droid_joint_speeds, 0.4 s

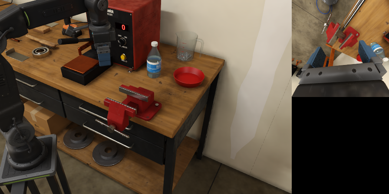R joints -30 -1 90 0 91 30, 321 131 319, 0 0 -100, 0 100 0, 94. Camera 277 -686 767, 19 76 -62, 97 -24 0

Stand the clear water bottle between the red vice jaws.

[-0.04, 0.06, -0.04, -0.02, -0.08, -0.03, 0.05]
